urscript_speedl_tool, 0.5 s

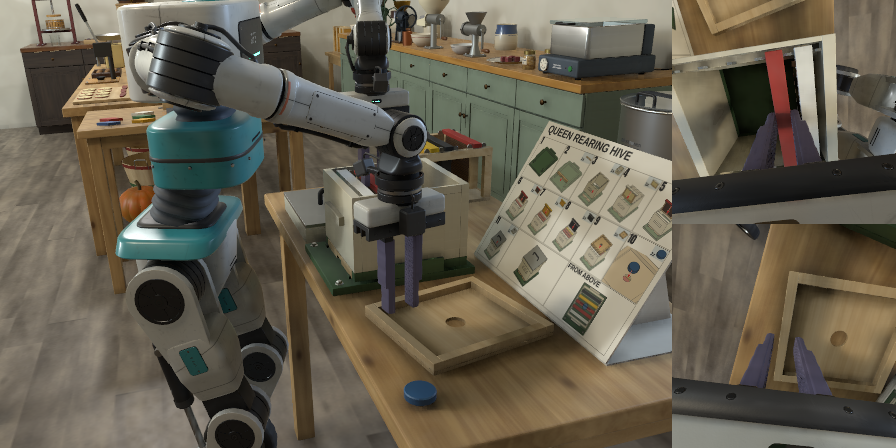R 80 455 868, 0 100 0, 90 0 44, 30. L 59 351 1173, 0 100 0, -96 0 -27, 21. Base. Camera 529, -1 35 94, 100 4 0

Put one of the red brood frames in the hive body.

speedl(in_tool([0.000, 0.000, 0.000, 0.00, 0.00, 0.00]), a=5) # right
rq_move(195) # right
speedl(in_tool([0.000, -0.001, -0.009, 0.01, -0.01, 0.00]), a=5) # left
rq_move(183) # left
set_base([0.000, 0.000, 0.000])
